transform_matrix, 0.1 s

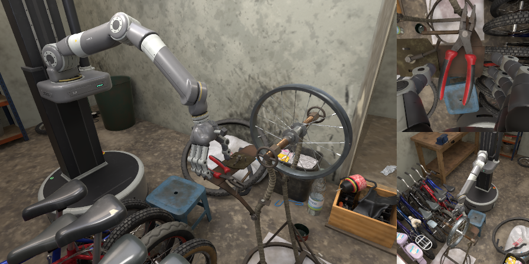R 828 118 599, 26 4 -96, -13 -99 -8, 106, tips 0 -67 176, 30 62 178, 0 62 178, -30 62 178. Camera 1278 -492 1125, -58 68 -46, 78 63 -6
matrix: 0.956 -0.129 0.264 0.828 -0.146 -0.988 0.045 0.118 0.255 -0.081 -0.964 0.599; gripper: 0.106; thumb: 0.000 -0.067 0.176; index: 0.030 0.062 0.178; middle: 0.000 0.062 0.178; ring: -0.030 0.062 0.178

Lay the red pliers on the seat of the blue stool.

matrix: 0.955 -0.129 0.268 0.829 -0.147 -0.988 0.046 0.117 0.259 -0.083 -0.962 0.581; gripper: 0.098; thumb: 0.000 -0.063 0.176; index: 0.030 0.057 0.178; middle: 0.000 0.057 0.178; ring: -0.030 0.057 0.178
